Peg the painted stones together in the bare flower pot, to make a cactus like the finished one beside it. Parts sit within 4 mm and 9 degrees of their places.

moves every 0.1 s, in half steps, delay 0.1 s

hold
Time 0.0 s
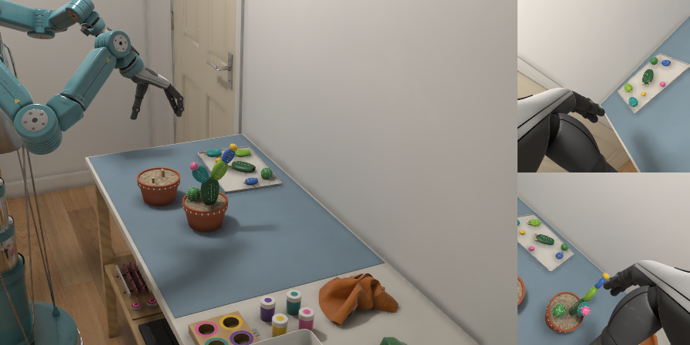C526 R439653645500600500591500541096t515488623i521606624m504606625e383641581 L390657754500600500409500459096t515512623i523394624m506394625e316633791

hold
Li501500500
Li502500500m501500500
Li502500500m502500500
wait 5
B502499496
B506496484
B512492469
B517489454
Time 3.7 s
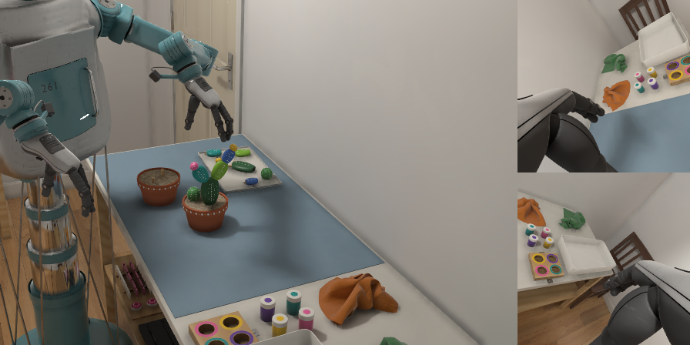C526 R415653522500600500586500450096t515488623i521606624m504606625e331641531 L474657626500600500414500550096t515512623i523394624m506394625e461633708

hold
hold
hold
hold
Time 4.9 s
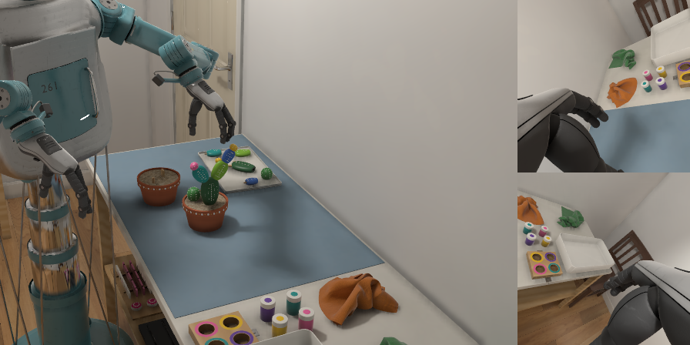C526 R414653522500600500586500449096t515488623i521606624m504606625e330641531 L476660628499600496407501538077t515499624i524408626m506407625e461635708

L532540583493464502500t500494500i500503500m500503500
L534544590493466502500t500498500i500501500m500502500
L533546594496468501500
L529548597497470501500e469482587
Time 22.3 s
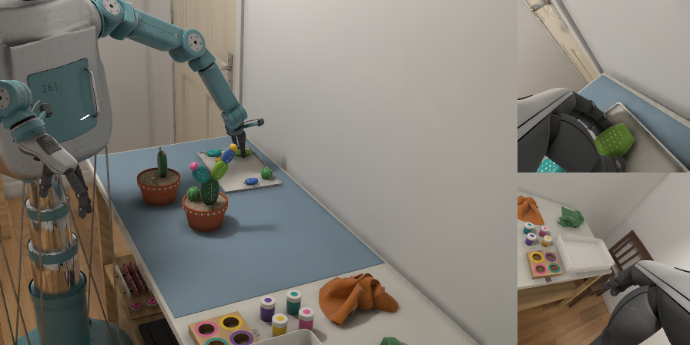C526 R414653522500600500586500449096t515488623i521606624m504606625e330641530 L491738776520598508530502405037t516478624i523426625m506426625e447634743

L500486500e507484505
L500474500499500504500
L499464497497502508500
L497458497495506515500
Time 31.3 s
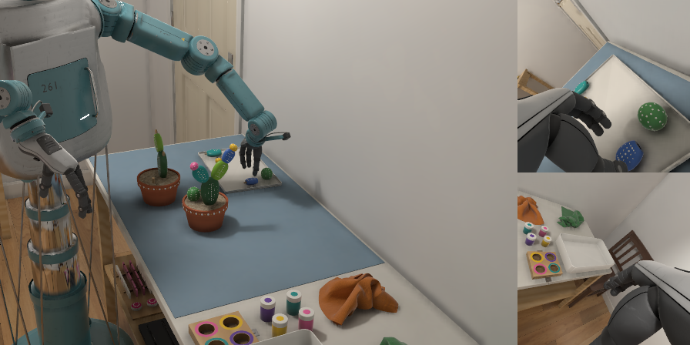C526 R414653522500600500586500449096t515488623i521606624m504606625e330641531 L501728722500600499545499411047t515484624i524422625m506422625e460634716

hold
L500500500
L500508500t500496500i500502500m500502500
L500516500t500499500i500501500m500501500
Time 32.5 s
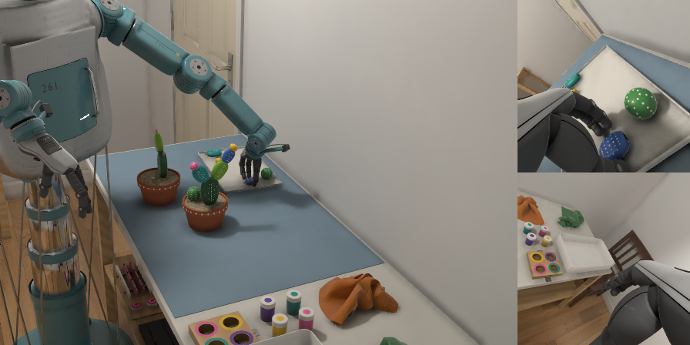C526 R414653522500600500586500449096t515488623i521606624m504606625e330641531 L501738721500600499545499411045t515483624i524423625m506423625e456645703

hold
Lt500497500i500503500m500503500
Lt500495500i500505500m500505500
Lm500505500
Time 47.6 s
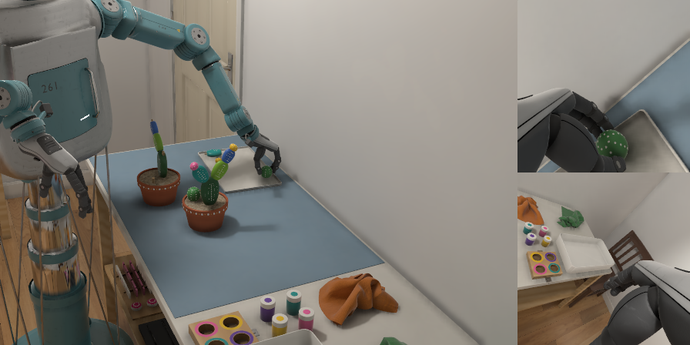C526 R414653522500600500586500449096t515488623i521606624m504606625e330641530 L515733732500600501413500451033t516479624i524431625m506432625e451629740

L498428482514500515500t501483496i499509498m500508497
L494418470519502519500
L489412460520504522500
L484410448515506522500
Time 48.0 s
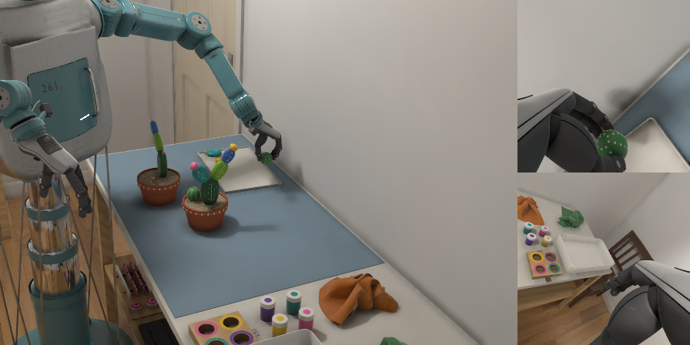C526 R414653522500600500586500449096t515488623i521606624m504606625e330641531 L514718728490599510413497450032t516479624i524431625m506432625e452621743

L482412443512508521500
L478418437509510518500
L475422432505512515500e515472486
L473426427504512514500e514476486
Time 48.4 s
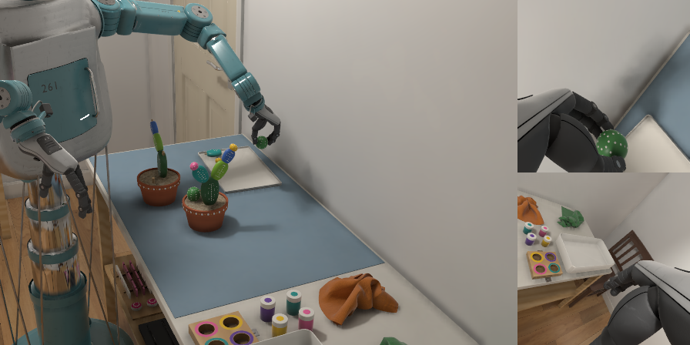C526 R414653522500600500586500449096t515488623i521606624m504606625e330641531 L509700717477595520412488454032t516479624i524431625m506432625e454615743

L470430424502512511500e516484480
L467438420500514511500e516484478
L463442417497516509500
L460448416495518509500
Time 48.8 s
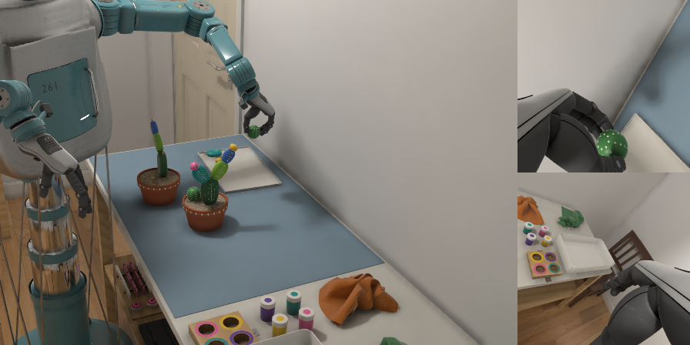C526 R414653522500600500586500449096t515488623i521606624m504606625e330641531 L503685701471593524409482463032t516479624i524431625m506432625e457610739

L456454414495518507500
L452462415494520506500
L448470412492522506500
L444480412490522503500
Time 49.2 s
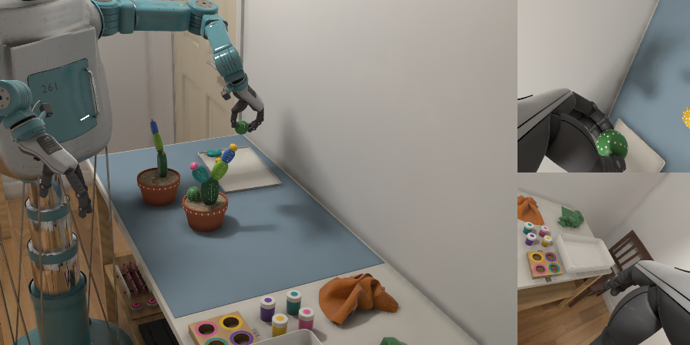C526 R414653522500600500586500449096t515488623i521606624m504606625e330642530 L494675683470592524406476477032t516479624i524431625m506432625e461609734

L441488414490522503500e517498457
L439498415489524502500e517500453
L436508416487526500500e515506452
L435518420487528500500
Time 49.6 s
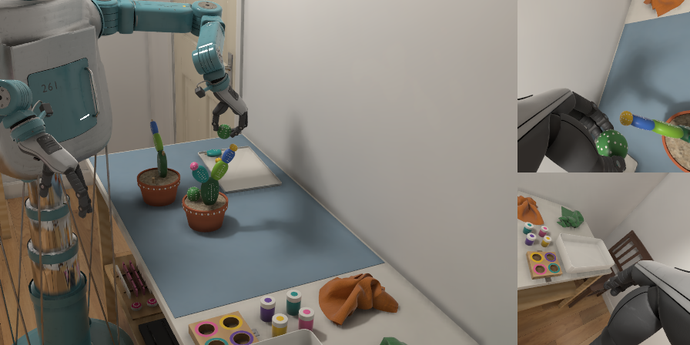C526 R414653522500600500586500449096t515488623i521606624m504606625e330641531 L482672665473594523404473495032t516479624i524431625m506432625e464609725

L434526422486528497500
L433536425486528497500
L434544430486530497500
L438552436485532495500e501534456
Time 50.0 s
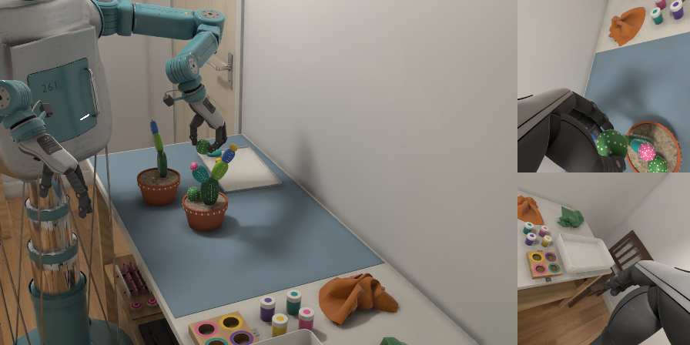C526 R414653522500600500586500449096t515488623i521606624m504606625e330641531 L469678648479596519404476517032t516479624i524431625m506432625e467613714

L441560439484532492500e498538459
L445566447484532492500e493544466
L450570455484532492500e490548475
L460574465484532492500e486548485
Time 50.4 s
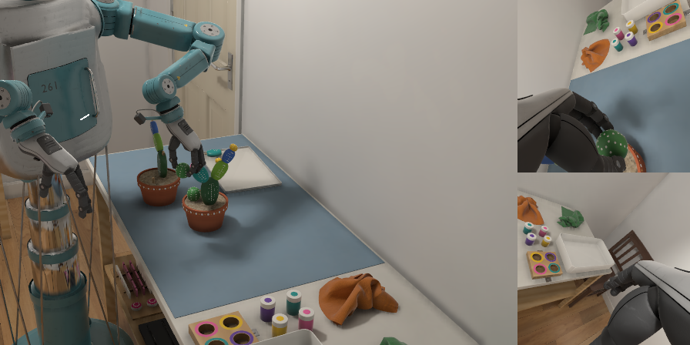C526 R414653522500600500586500449096t515488623i521606624m504606625e330641531 L456690634488598513410484541032t516479624i524431625m506432625e466622705

L466574471484532490500e486546493
L475568481486530491500e485540499
L483560488488526492500e486534504
L491544495491518495500e489524507
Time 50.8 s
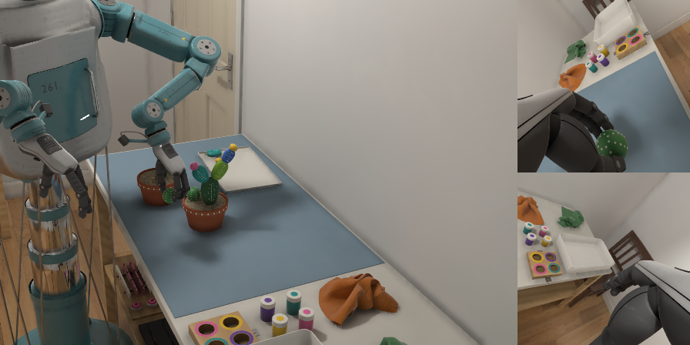C526 R414653522500600500586500449096t515488623i521606624m504606625e330641531 L449705627496600504422495562032t516479624i524431625m506432625e463631702

L496530499495512496500e492514506
L500514500
hold
hold
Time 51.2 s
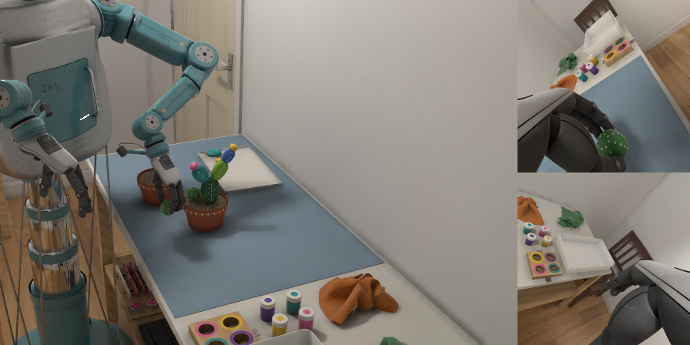C526 R414653522500600500586500449096t515488623i521606624m504606625e330641531 L448712626500600500428500569032t516479624i524431625m506432625e462635703

hold
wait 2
L503498499498500499500t500483496m500507498
hold
hold
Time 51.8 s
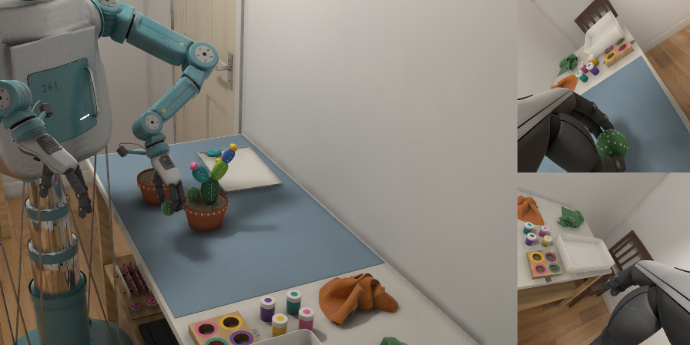C526 R414653522500600500586500449096t515488623i521606624m504606625e330641531 L448712626500600499428501569032t515479624i524431625m506432625e462635703

hold
B497502502
B488508509
B475516518
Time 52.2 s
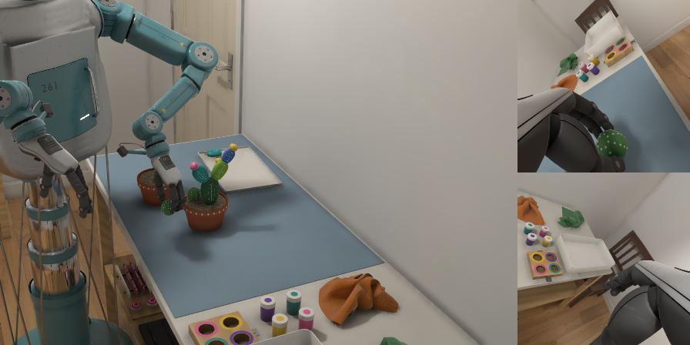C526 R414653523500600500586500450096t515488623i521606624m504606625e330641531 L448712627500600499428500569032t515479624i524431625m506431625e461635704

L498498506 B463523526
B455527532
B451530535
B452530535
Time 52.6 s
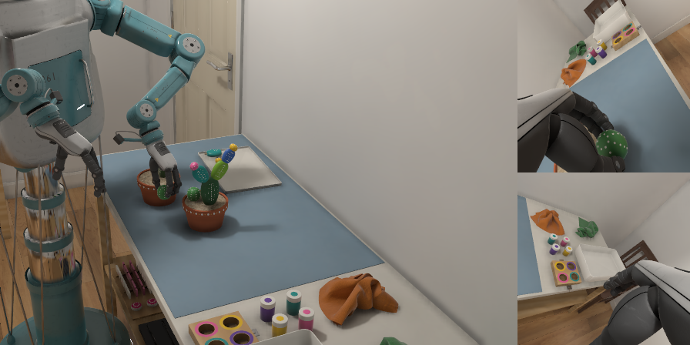C526 R415653546500600500590500457096t515488623i521606624m504606625e331641544 L440712652500600499422501563032t515479624i524431625m506431625e449635727

B456527532
B463523527
B474516519
B487508510
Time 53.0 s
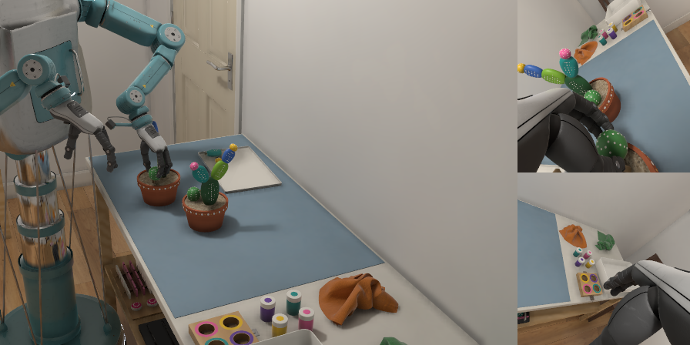C526 R414653571500600499594500465096t515488623i521606624m504606625e330641562 L429712679500600499417501555032t515479624i524431625m506431625e430635755

hold
hold
hold
hold
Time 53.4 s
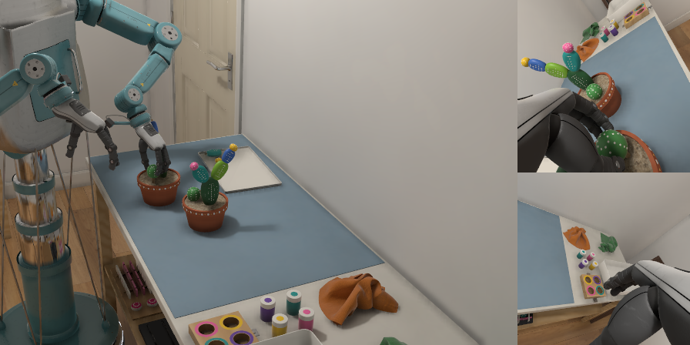C526 R415653573500600500594500466096t515488623i521606624m504606625e330641565 L429712681500600499416501555032t515479624i524431625m506431625e427635760

hold
hold
hold
hold
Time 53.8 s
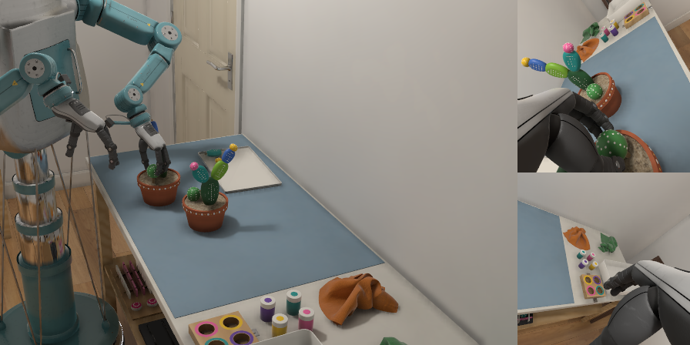C526 R414653573500600500594500466096t515488623i521606624m504606625e330641565 L429712681500600499416501555032t515479624i524431625m506431625e427635760

hold
hold
L497502501
L495504502497500501500
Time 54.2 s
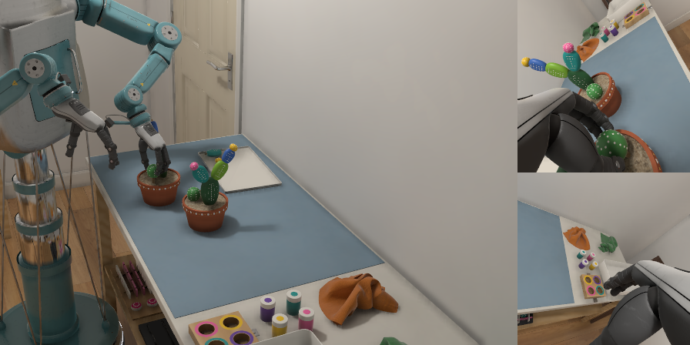C526 R414653573500600500594500466096t515488623i521606624m504606625e330641565 L429712681500600499416501555032t515479624i524431625m506431625e427635760

L495506502
L497508501
L500510500
L500510500t502483497
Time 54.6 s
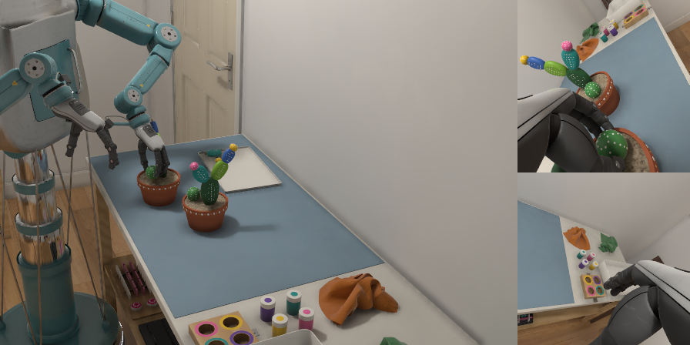C526 R414653573500600500594500466096t515488623i521606624m504606625e330641565 L428714682500600498416501555032t515479624i524431625m506431625e426636761

L500512500
L498512499
L498510499
L500510500
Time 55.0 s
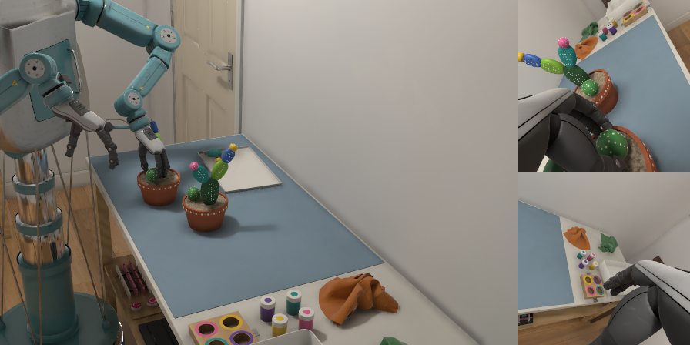C526 R414653573500600500594500466096t515488623i521606624m504606625e330641565 L428716681500600498416501555032t515478624i524431625m506431625e426637760

L500510500
L500510500
hold
hold
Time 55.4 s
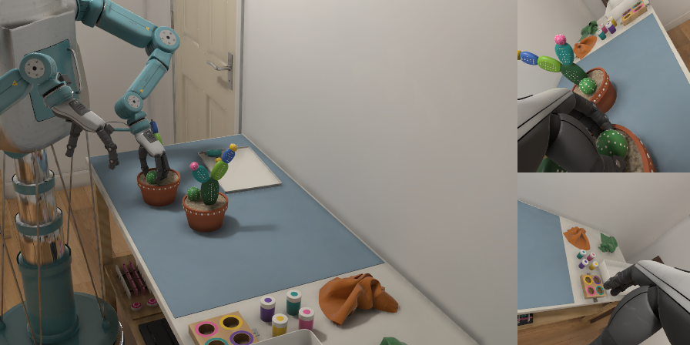C526 R414653573500600500594500466096t515488623i521606624m504606625e330641565 L428718681500600498416501555032t515478624i524431625m506431625e425638760

Lt501484496
Lt501492498i499504499m500503499
Lt500501500i500499500m500499500
hold
Lt500501500i500499500m500499500
Lt500502500i500498500m500498500
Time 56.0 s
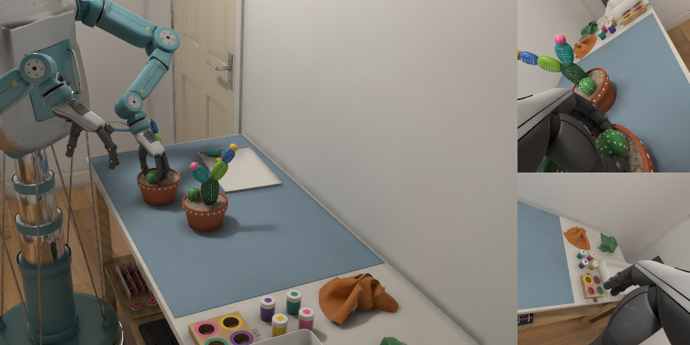C526 R414653573500600500594500466096t515488623i521606624m504606625e330641565 L428718681500600498416501555036t515480624i524429625m506430625e425638760

Lt500503500i500497500m500497500
Lt500507500i500492500m500491500
L500500500t500504500m500493500
Li500496500
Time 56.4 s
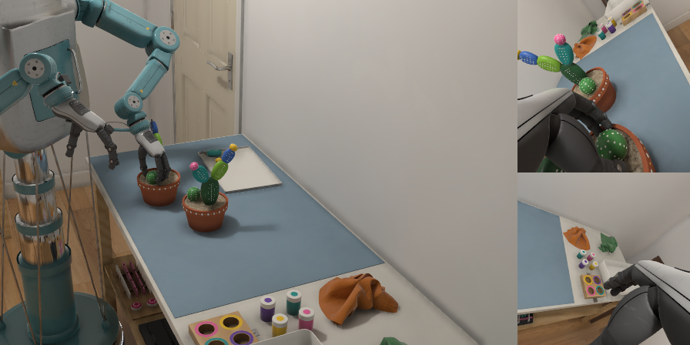C526 R414653573500600500594500466096t515488623i521606624m504606625e330641565 L428718681500600498416501555047t515485624i524423626m506423625e425638760

hold
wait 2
L500494500
L500486500
L499472502
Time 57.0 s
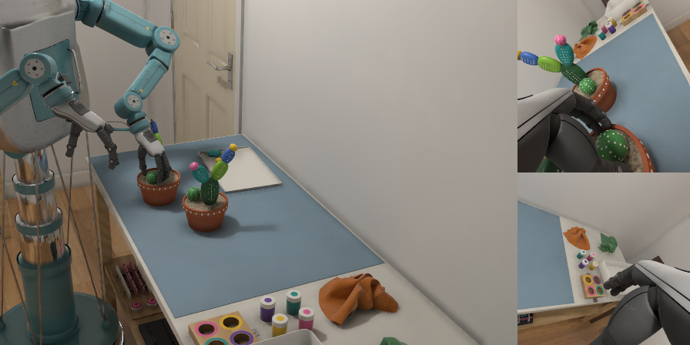C526 R414653573500600500594500466096t515488623i521606624m504606625e330641565 L428717681500600498416501555050t515486624i524421625m506421625e425638760

L501458503501498498500e511478506
L501440503500498494500e513472507
L503426503500496487500t500496500i500503500m501503500e513470507
L510412508500494481500i500501500m500501500e512468508
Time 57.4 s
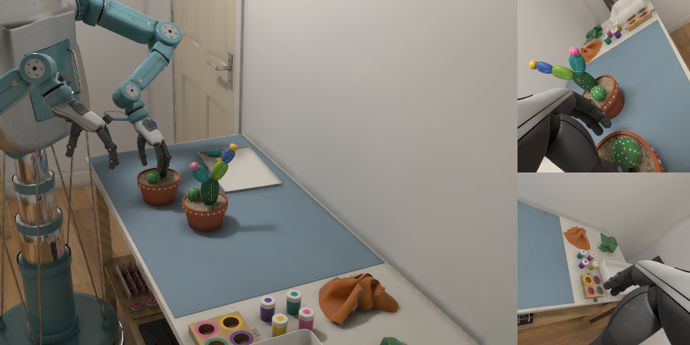C526 R414653573500600500594500466096t515488623i521606624m504606625e330641565 L428707682503600498416504554049t515486624i524421625m506421625e427634761

L516406514500494477500t500491499i500504499m500504499e511466510
L523410525502496477500t500499500i500501500m500501500e510462520
L532418537504498478500t500494499i500504499m500504499e504458531
L542436549503500480500t500501500i500501500m500501500e495458551
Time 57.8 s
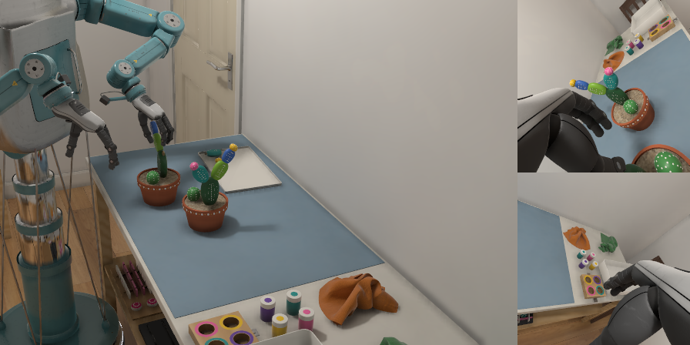C526 R414653573500600500594500466096t515488623i521606624m504606625e330641565 L432688686519598499415517551040t515480624i524424625m506424625e429627764

L548454562504502482500t500497500i500501500m500501500e484458569
L551480573505504487500t500503501e471464583
L553502578505506491500e458470589
L552522582505508493500e450476588
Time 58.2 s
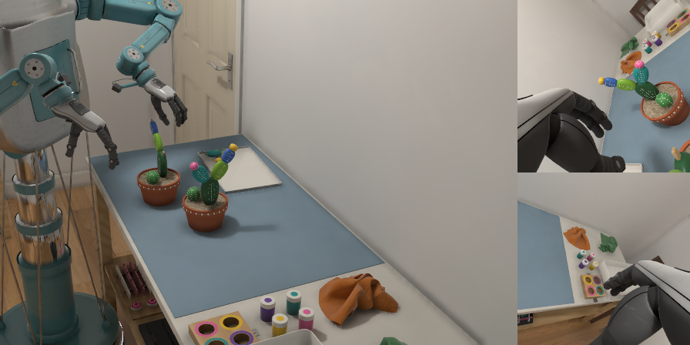C526 R414653573500600500594500466096t515488623i521606624m504606625e330641565 L443680700530595501419525553038t515479624i524426625m506426625e426618778

L548536585503510497500t500501500
L547548584504512499500
L544554581504512501500
L540558578505512504500
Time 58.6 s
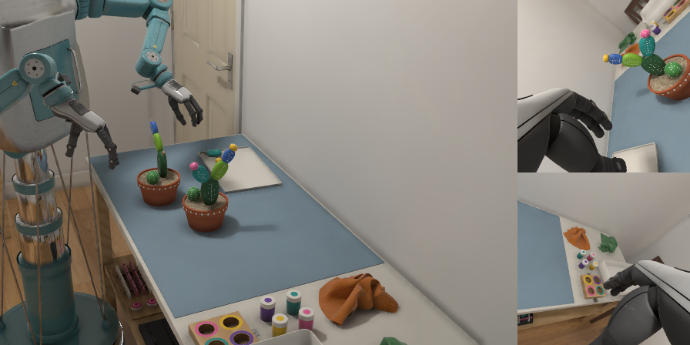C526 R414653573500600500594500466096t515488623i521606624m504606625e330641565 L453688718532595502424525560040t515481625i524426625m506426625e414614795

L539560577504512506500
L539562577504514508500
L537564575501516509500
L536566572501518509500
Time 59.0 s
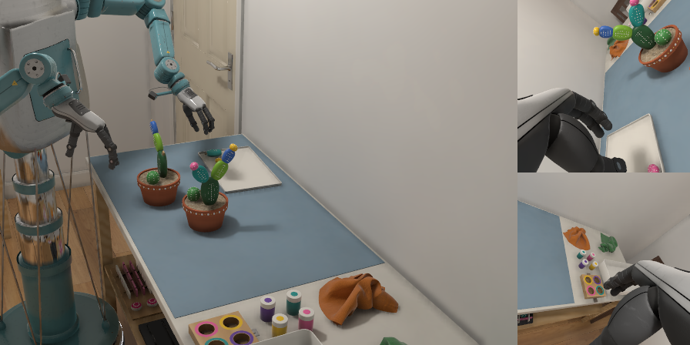C526 R414653573500600500594500466096t515488623i521606624m504606625e330641565 L461701734528596502429520568040t515481625i524426625m506426625e407614801

L534568571502520511500
L534568567504522514500
L531568562505526517500
L526562554505528521500
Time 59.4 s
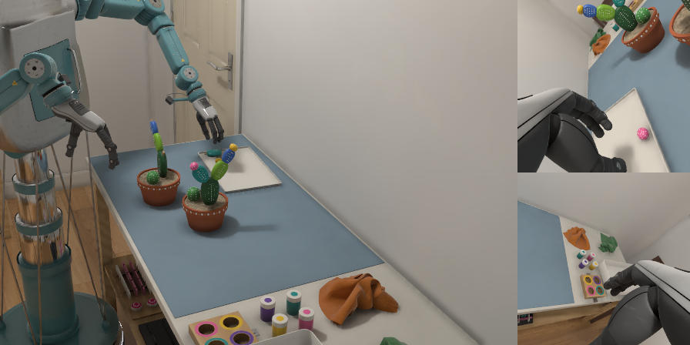C526 R414653573500600500594500466096t515488623i521606624m504606625e330641565 L468715749520598500439512578040t515481625i524426625m506426625e407618801

L521554543503528520500
L517540531502524518500
L510530520502522518500
L507516511502516513500
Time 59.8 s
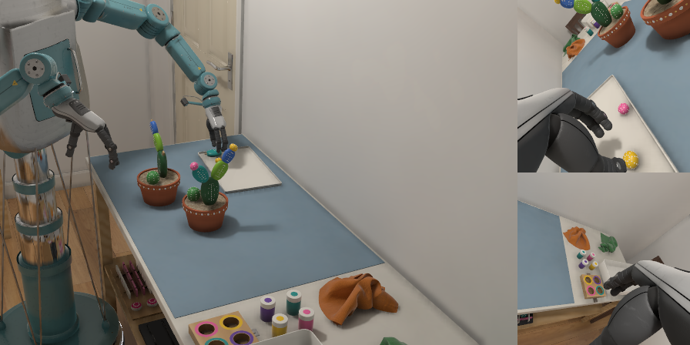C526 R414653573500600500594500466096t515488623i521606624m504606625e330641565 L471726757505600499454503589040t515481625i524426625m506426625e411628794

L504508506501510509500
hold
hold
L500500500
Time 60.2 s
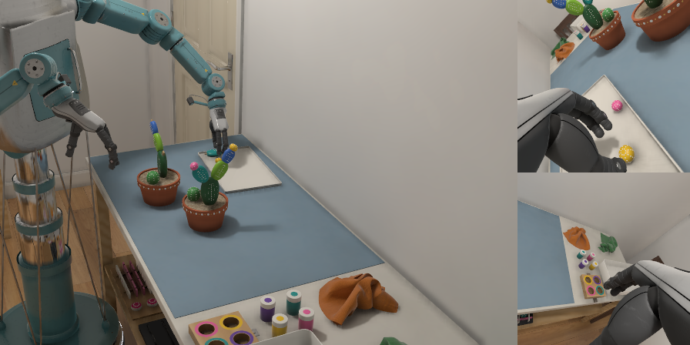C526 R414653573500600500594500466096t515488623i521606624m504606625e330641565 L471728758500600500460500592040t515481625i524426625m506426625e414631788

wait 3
L500506500
L502514501
L503520499
L503526499
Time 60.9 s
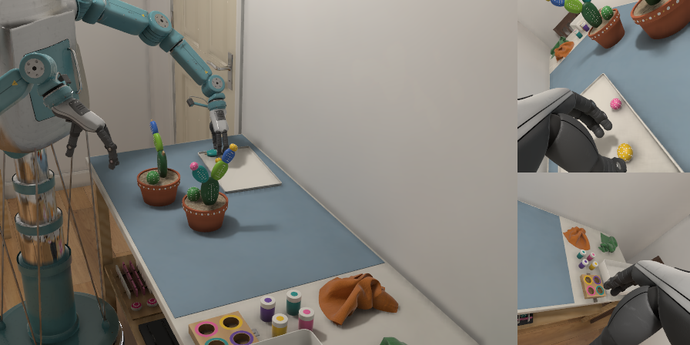C526 R414653573500600500594500466096t515488623i521606624m504606625e330641565 L472729759500600500460500592040t515481625i524426625m506426625e414632787

L500530500
L500530500
L500526500
L500522500t500496499i500502500m500502500
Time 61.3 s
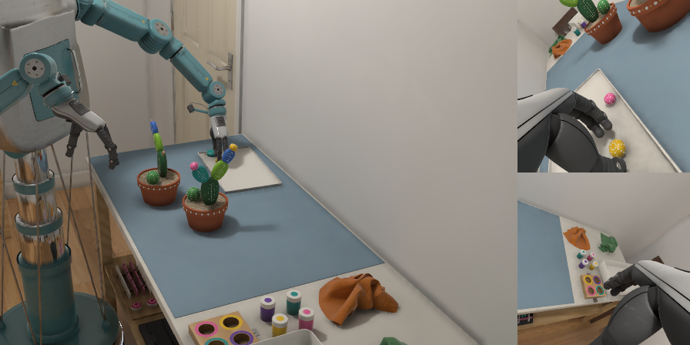C526 R414653573500600500594500466096t515488623i521606624m504606625e330641565 L472735758500600500460500592040t515481625i524426625m506426625e415638783

L500516500t500495500i500504501m500504501
L501510498i500504500m500504500
L500504500t500499500i500501500m500501500
Lt500494499i500503499m500503499
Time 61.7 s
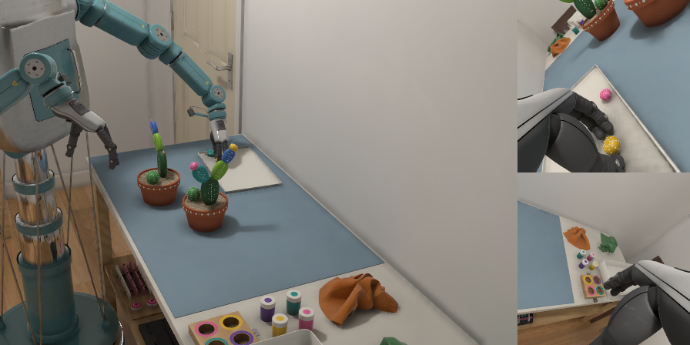C526 R414653573500600500594500466096t515488623i521606624m504606625e330641565 L472738758500600500460500592032t515476624i524430625m506429625e415641779

Lt500499500i500501500m500501500
Lt500495499i500503499m500503499
Lt500498500i500503500m500504500
Lt500497500i500503500
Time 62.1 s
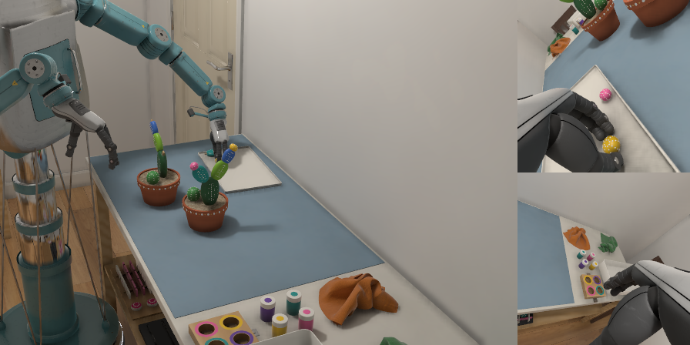C526 R414653573500600500594500466096t515488623i521606624m504606625e330641565 L472738758500600500460500592026t515473624i524432625m506432625e415641779

Lt500498501i500502501m500504501
Lt500497500i500503500m500504500
Lt500497500i500504500m500505500
Lt500501500i500505500m500501500
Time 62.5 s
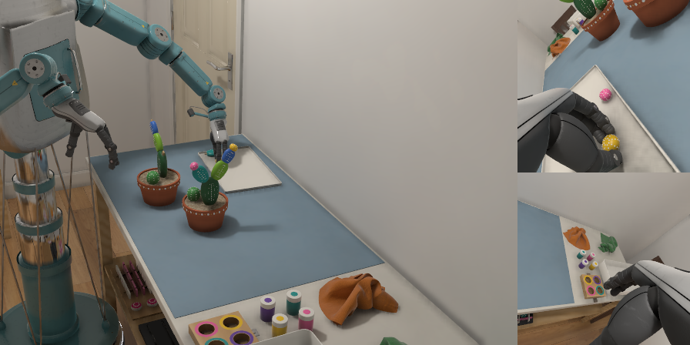C526 R414653573500600500594500466096t515488623i521606624m504606625e330641565 L472738758500600500460500592020t516470624i524435625m506436625e415641779

Li500502500m500499500
Lt500495499m500502499
Lt501489497i499501499m500504498
Lt501492498m500503499
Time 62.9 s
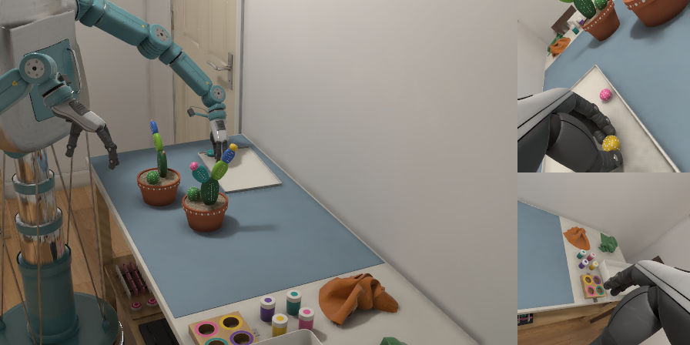C526 R414653573500600500594500466096t515488623i521606624m504606625e330641565 L472738758500600500460500592019t515471624i524437625m506437625e415641779

Lt500493498i499503499m500504499
hold
Lt500493498i500504499
hold
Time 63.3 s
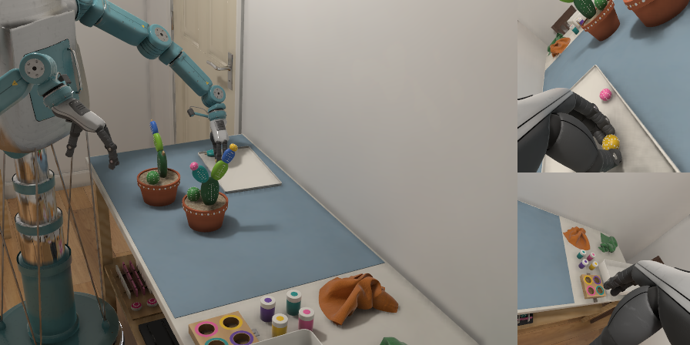C526 R414653573500600500594500466096t515488623i521606624m504606625e330641565 L472738758500600500460500592017t515469624i523436625m506437625e415641779

Lt500492498
Lm500505498
L500494500
L500486500i499504499
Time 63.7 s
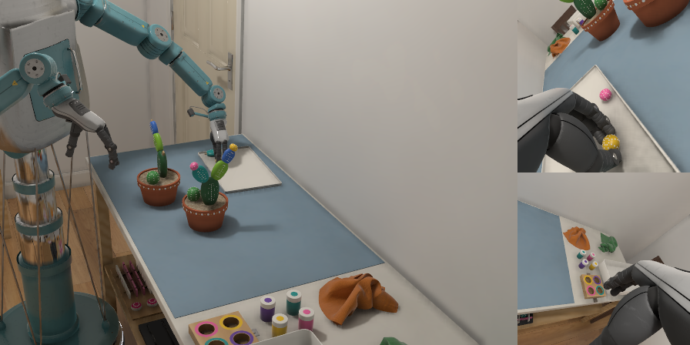C526 R414653573500600500594500466096t515488623i521606624m504606625e330641565 L472738758500600500460500592017t515469624i524437625m506437625e415641779

L500470500503504499500t501491498
L500456500503508497500
L497440497503514497500
L492428493505520498500
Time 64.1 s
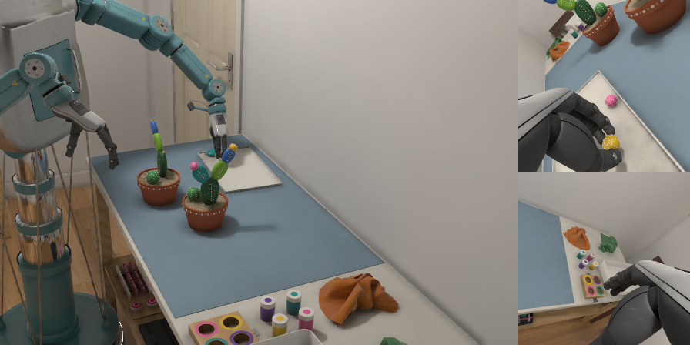C526 R414653573500600500594500466096t515488623i521606624m504606625e330641565 L472731758501600501464499593017t516469624i524437625m506438625e415635784

L487422489506528496500t501490497i499505498
L481424487506534494500
L476428483507536492500m500506498
L474430478507536492500
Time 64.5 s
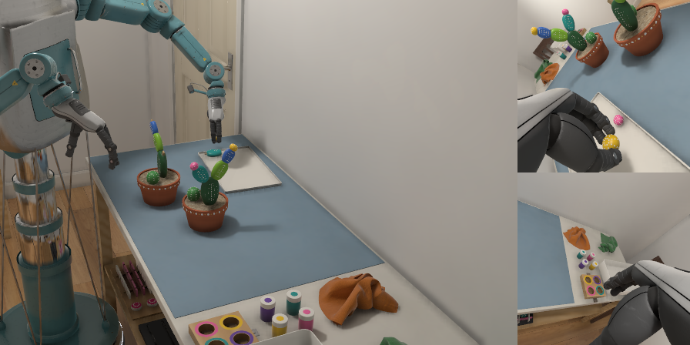C526 R414653573500600500594500466096t515488623i521606624m504606625e330641565 L469715756506600506484496599017t516469624i523437625m506437625e414622793

L469436474505536493500
L463442472503536492500
L459446471503534491500
L456450468503536491500
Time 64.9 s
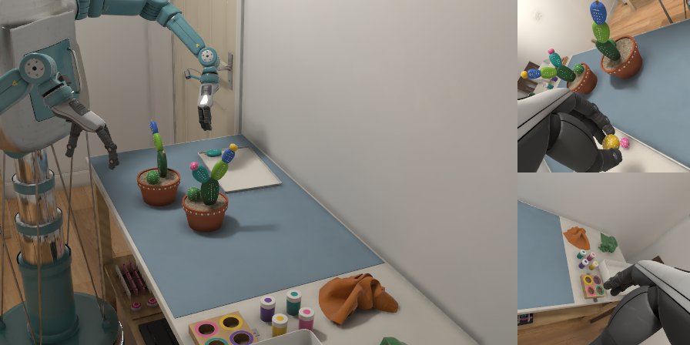C526 R414653573500600500594500466096t515488623i521606624m504606625e330641565 L462702750515599507510492599017t516469624i523437625m507438625e410613799

L455454465501536490500
L453458464499536491500
L451462464499536491500
L449466463500536489500
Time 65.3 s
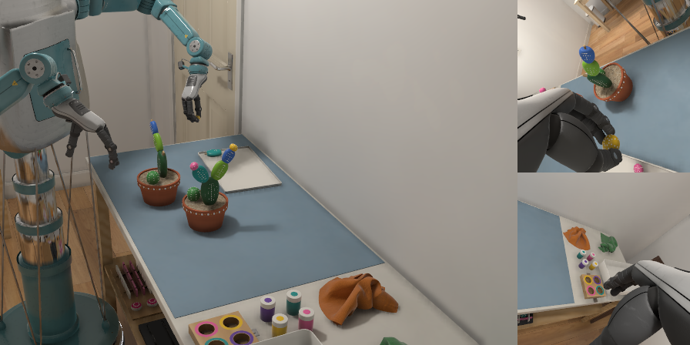C526 R414653573500600500594500466096t515488623i521606624m504606625e330641565 L453692743523597503534489593017t516469624i523437625m507438625e406609803

L450470461498536489500
L450472461497534490500
L449474463497534490500
L451478464495536490500
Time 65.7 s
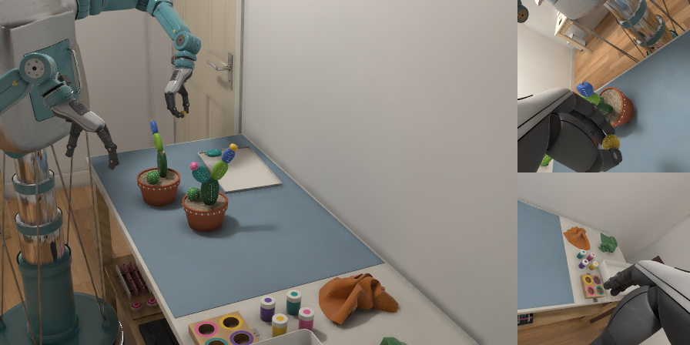C526 R414653573500600500594500466096t515488623i521606624m504606625e330641565 L443686734531595495556486582017t516469624i523437625m507438625e404607805

L453480464493536489500
L454484467493536489500
L456486469493534489500
L460488469493534491500
